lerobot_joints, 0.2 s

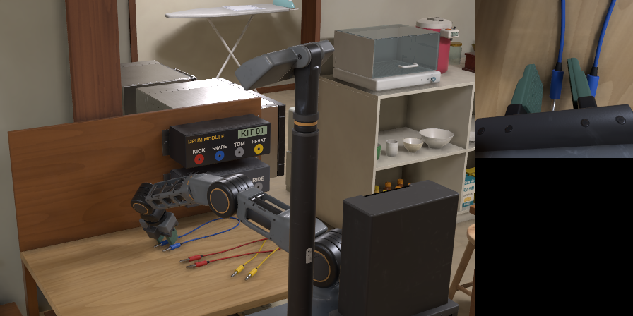R joints -19 70 43 -34 64 91, 707 125 20, 27 -44 -85, -85 -53 0, 34. Torso joints 438. Base. Camera -1197 964 987, 82 -47 -33, -49 -87 0
{"j1.pos": -19.2, "j2.pos": 69.8, "j3.pos": 42.7, "j4.pos": -34.3, "j5.pos": 64.5, "j6.pos": 91.4, "grip.pos": 36, "t1.pos": 437.8, "forward.pos": 0.0, "left.pos": 0.0, "turn_left.pos": 0.0}

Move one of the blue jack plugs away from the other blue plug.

{"j1.pos": -19.2, "j2.pos": 69.9, "j3.pos": 42.7, "j4.pos": -34.3, "j5.pos": 64.5, "j6.pos": 91.4, "grip.pos": 0, "t1.pos": 437.8, "forward.pos": 0.0, "left.pos": 0.0, "turn_left.pos": 0.0}
